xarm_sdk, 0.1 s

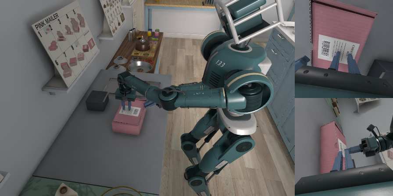R 445 -63 96, 85 51 -14, 17 -2 98, 8. L 560 -48 87, 1 0 -100, 98 -19 1, 24. Base. Camera 440 847 869, 0 -78 -62, -100 0 0
right.set_servo_cartesian([445.2, -62.7, 95.6, 97.9, -6.2, 120.4])
right.set_gripper_position(64)
left.set_servo_cartesian([560.1, -48.2, 87.3, 179.5, -0.2, 78.9])
left.set_gripper_position(185)
base.move(0.0, 0.0, 0.0)

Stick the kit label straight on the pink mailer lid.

right.set_servo_cartesian([434.7, -94.5, 100.9, 97.9, -6.1, 126.3])
right.set_gripper_position(71)
left.set_servo_cartesian([558.2, -47.7, 86.2, 179.8, -0.2, 78.9])
base.move(0.1, 0.0, 0.0)
